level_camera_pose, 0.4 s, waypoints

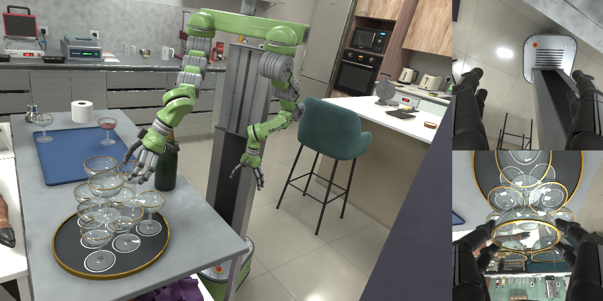R -220 495 843, -45 87 -21, 43 1 -90, 82, tips 19 -52 147, 18 46 147, -18 46 147, -18 -50 147. L 205 739 1291, 0 100 0, -87 0 50, 126, tips 18 74 147, 18 -74 147, -18 -74 147, -18 74 147. Base. Camera 744, 6 42 91, 99 -14 0
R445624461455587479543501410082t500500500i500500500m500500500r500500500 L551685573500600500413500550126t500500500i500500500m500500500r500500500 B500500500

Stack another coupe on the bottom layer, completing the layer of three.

R445624461455587479542500409087t500497500i500503500m500503500r500497500
